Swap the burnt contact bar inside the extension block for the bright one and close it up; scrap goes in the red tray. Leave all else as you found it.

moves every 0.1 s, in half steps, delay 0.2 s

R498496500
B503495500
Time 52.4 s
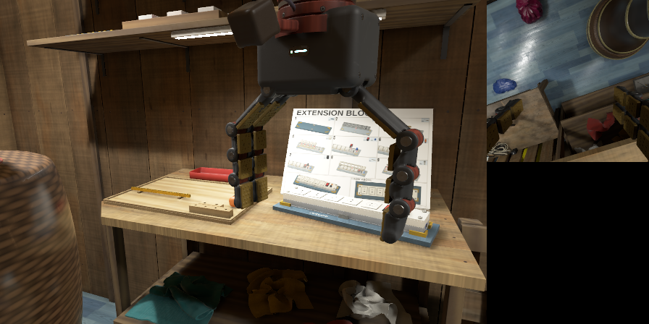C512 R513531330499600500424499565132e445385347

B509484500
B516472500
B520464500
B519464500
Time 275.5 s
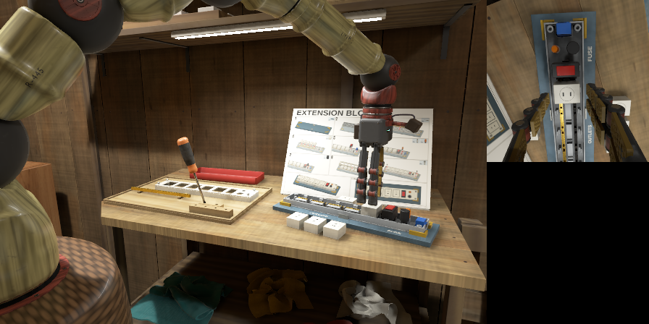C512 R575563446500600500437499422060e489452399

R500502502
R500526502
R498546502
R496534501
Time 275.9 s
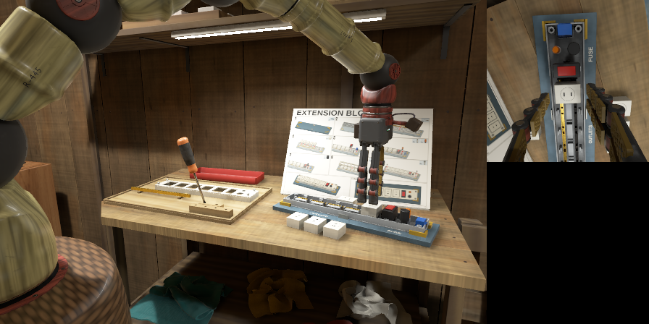C512 R575563446501600500437500422060e489452399

R496508499
R496494499
R496496499500500500460
R498496500500500500460
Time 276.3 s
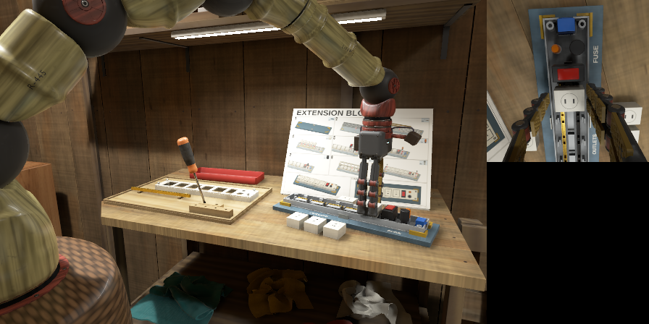C512 R575570446501600500437500422060e490455400

R498496500500500500460
hold
R496496499500500500460
R496496499500500498460
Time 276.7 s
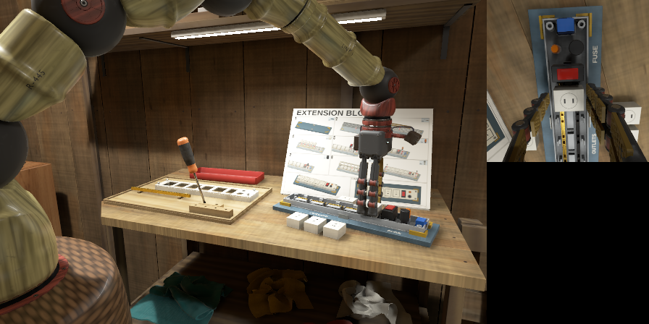C512 R575570446500600500437500422056e491455400

R498496502500500498460
R500496502500500500490
R500496502500500500490
R500496502500500498490
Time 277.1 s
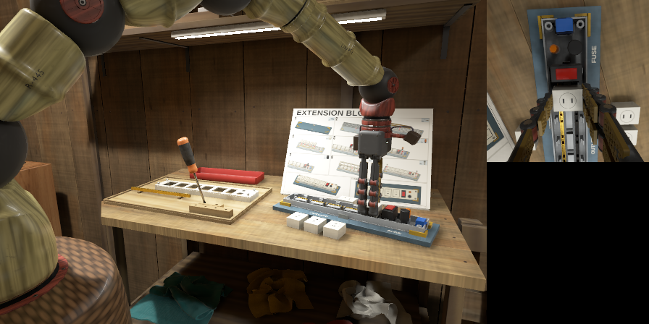C512 R575570446500600500438500422045e491455400

hold
hold
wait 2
R498468502
R496440499
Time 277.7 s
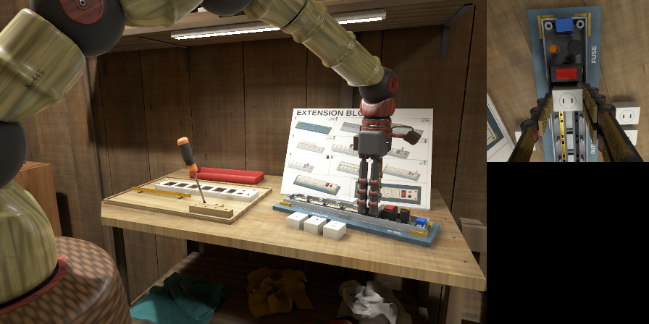C512 R575570446500600500438500422045e491455400

R487440487
R474462470
R457482445
R444494430
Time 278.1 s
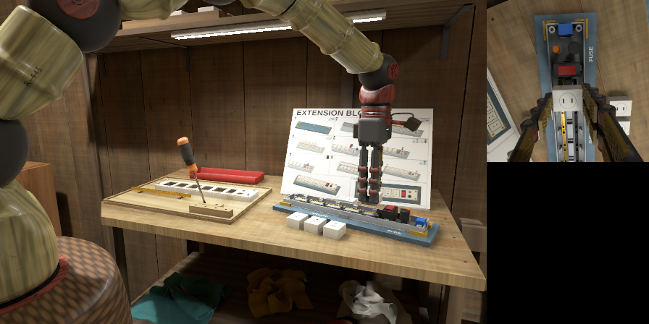C512 R573561444501600500438501422045e486448397

R445512435
R456528447
R466554460
R470570467
